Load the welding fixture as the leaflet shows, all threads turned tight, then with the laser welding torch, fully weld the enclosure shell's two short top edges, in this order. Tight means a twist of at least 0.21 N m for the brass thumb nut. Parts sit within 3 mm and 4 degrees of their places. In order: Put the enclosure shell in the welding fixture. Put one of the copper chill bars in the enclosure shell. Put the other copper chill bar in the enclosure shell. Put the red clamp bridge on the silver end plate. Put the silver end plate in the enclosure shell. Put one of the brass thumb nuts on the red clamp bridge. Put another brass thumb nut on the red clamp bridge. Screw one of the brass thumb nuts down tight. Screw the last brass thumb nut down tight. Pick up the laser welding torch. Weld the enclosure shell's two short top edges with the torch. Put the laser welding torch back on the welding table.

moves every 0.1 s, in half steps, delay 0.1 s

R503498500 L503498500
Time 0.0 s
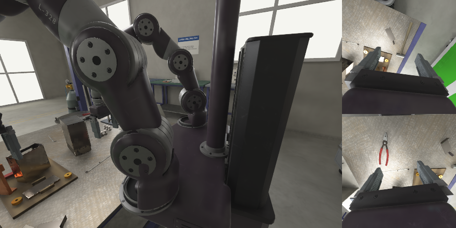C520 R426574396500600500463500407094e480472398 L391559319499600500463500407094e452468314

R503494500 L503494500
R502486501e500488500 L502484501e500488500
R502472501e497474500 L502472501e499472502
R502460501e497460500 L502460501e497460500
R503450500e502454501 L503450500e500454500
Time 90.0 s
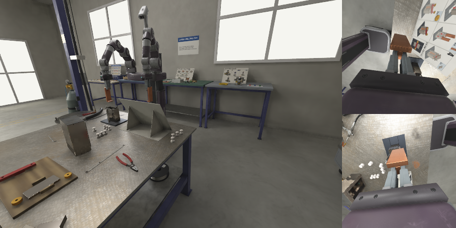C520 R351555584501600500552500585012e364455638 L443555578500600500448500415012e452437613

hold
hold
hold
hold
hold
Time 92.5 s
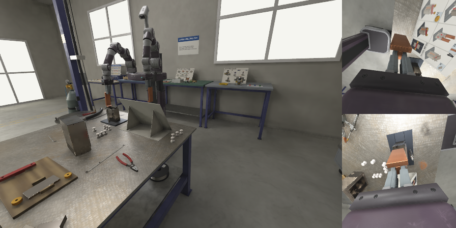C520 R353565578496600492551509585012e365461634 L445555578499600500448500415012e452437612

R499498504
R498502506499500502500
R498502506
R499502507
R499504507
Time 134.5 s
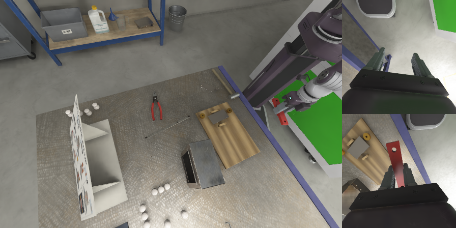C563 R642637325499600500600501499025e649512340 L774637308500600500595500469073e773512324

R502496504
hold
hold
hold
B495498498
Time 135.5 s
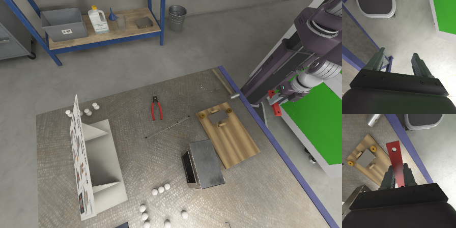C563 R637637339500600500600500493025e646511352 L768638318500600500594500467073e769511332

B444477483
B439475481
R500498500 B436474480
B434473480
B435474480
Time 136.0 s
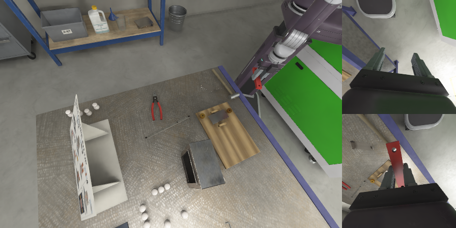C563 R625637377500600500599500486025e635511387 L755637348500600500592500461073e757512360

B436474480
B440476481
B445478483
B452480485
B460483488
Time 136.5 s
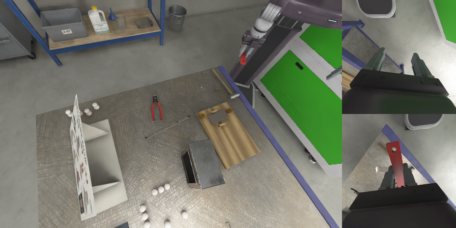C563 R615637419500600500598500479025e625512433 L742637381500600500589500454073e745512396

B469487491
B478491493
B488495496
B497497498
B501492497
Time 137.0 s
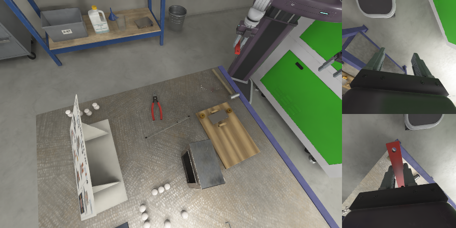C563 R613636433500600500597500477025e623512445 L739637391500600500588500452073e742512406

B501484493
B501474488
B500466484
B500458481
B500451478
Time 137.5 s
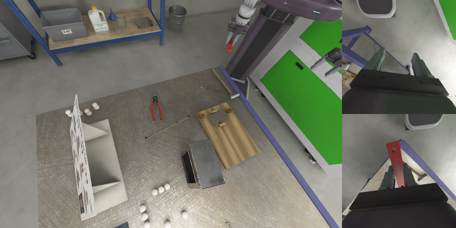C563 R597637441500600500596500473025e607512454 L721637394500600500586500448073e724512409

B501445475
B500439473
B500435471
B500431469
B500428467
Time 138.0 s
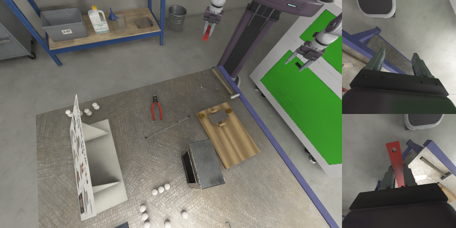C563 R563637462500600500593500463025e574511474 L681638403500600500580500440073e686512419

B499426466
B499426466
B500426466
B500428467
B500430468
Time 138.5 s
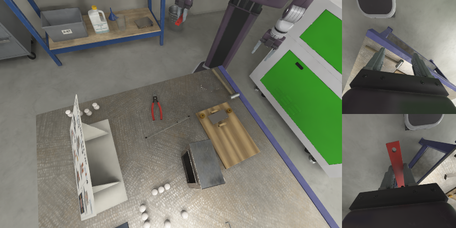C563 R524637493500600500588500452025e537511504 L635637421500600500572500431073e641512435

B499434470
B500438472
B500444475
B500450478
B500458481
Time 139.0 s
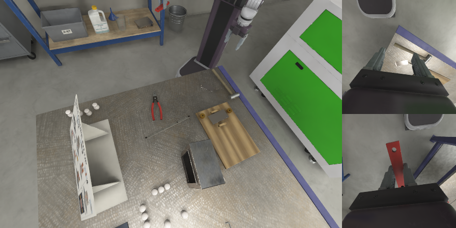C563 R498637520500600500583500445025e515511526 L602637437500600500566499425073e613512449

B501465484
B501473487
B500481491
B500491496
B503497498
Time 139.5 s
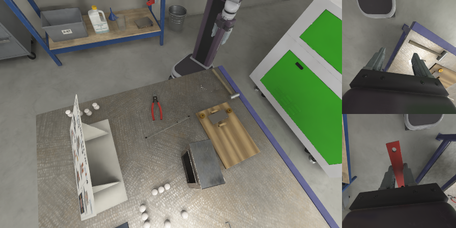C563 R485637534500600500581500441025e501511542 L585637447501600500562499422073e594512459

B511500496
B522500491
B533499487
B543498483
B551497480
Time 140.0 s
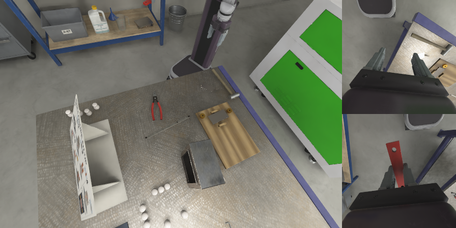C563 R476636529500600500578500438025e491512537 L573637438500600500559500419073e581512451

B558497477
B562497475
B565497474
B565497474
B563497475
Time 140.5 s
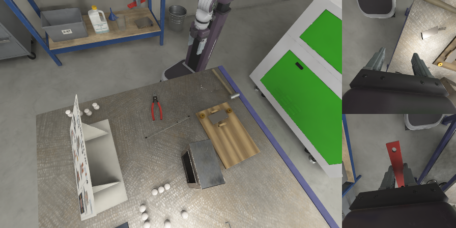C563 R452637517500600500573500431025e467512523 L540638418500600500552500414073e550512430

B560497476
B554497478
B546497482
B536498486
B526499490
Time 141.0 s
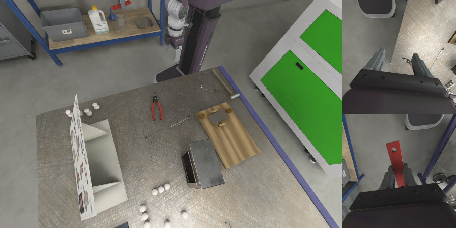C563 R431637509500600500567500426025e447511515 L511638404500600500545500411073e523512415

B515500494
hold
hold
hold
hold
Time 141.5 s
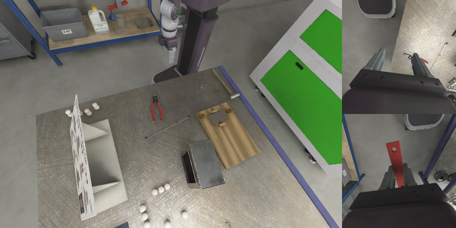C563 R429636508500600500567500425025e444511513 L508637402500600500544500410073e519512413

hold
hold
hold
hold
L510498495
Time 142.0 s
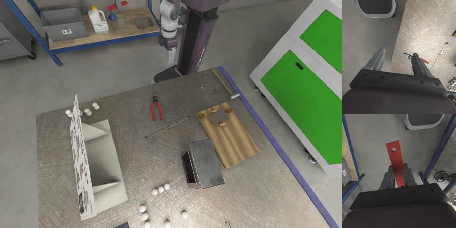C563 R428637508500600500567500425025e444512513 L508637402500600500544500410073e519512413

L521498485
L540500473
L559500460
L576498447
L584498437
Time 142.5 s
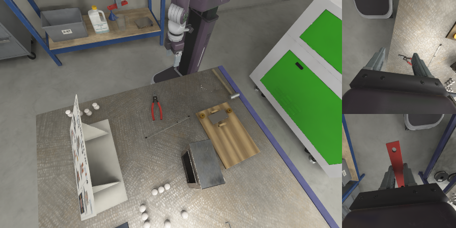C563 R428637508500600500567500425025e444512513 L519637393500600500544500410073e528512406

L591498434
L593498434
L591498434
L591500434
L593498434
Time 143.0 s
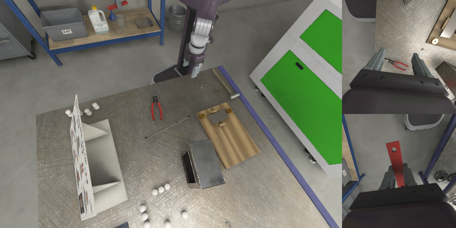C563 R428637508500600500567500425025e444512513 L542637376499600500544500410073e546513396

L592498436
L593498434
L591498434
L591498434
L590498436
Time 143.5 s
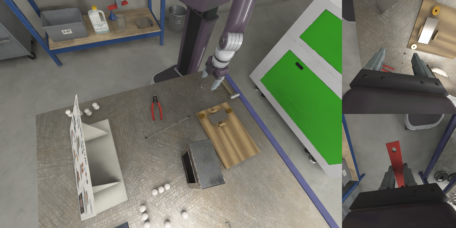C563 R428637508500600500567500425025e444512513 L565637358500600500544500410073e563518391

L590498436500500500500
L590498436
L582498441
L569498451
L548498465
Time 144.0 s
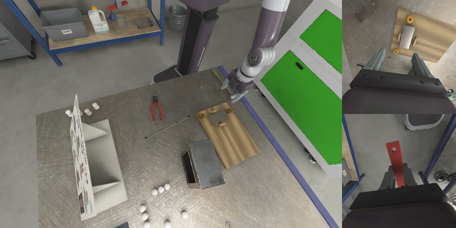C563 R428637508500600500567500425025e444512513 L586637343499600501544501410073e575527386

L531498480
L515498493
hold
hold
L500498502
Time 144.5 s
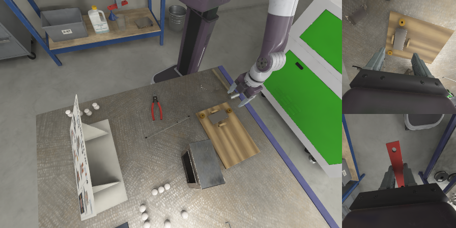C563 R428637508500600500567500425025e444512513 L590638340500600500544501410073e577529385

hold
hold
hold
hold
hold
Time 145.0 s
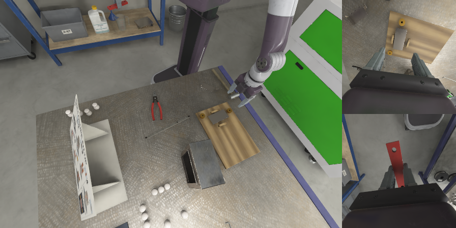C563 R428637508500600500567500425025e444512513 L590638339500600500544500410073e577529385

L498496504
hold
hold
hold
L500508502
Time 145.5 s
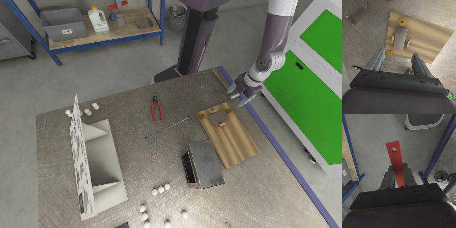C563 R428637508500600500567500425025e444512513 L590637340500600500544500410073e577529385

L500522500
L496546500
L494566498498498500500
L494588496
L494600494
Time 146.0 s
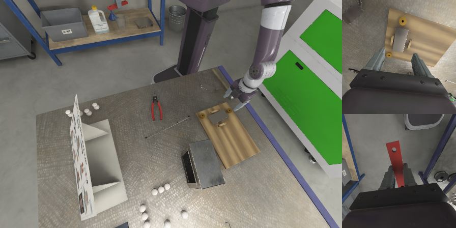C563 R428637508500600500567500425025e444512513 L589651339500600500545500411073e577541382

L492596493
L492580495
L496556498
L498534500
L500514500
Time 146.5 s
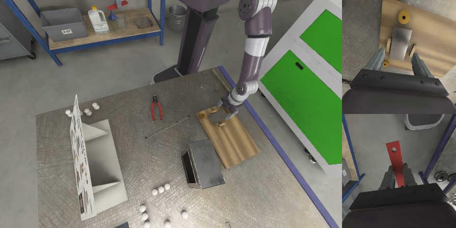C563 R428637508500600500567500425025e444512513 L587670337500600500545500411073e577559380

hold
hold
hold
hold
L500502502
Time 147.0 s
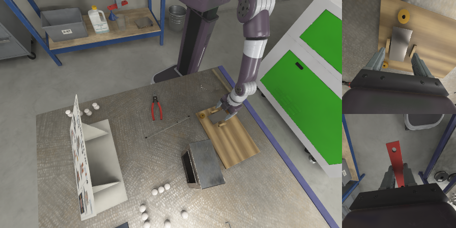C563 R428637508500600500567500425025e444512513 L587671337500600500545500411073e577560380

L500508502
L502520502500502498500
L502528502
L502536502
L500540502
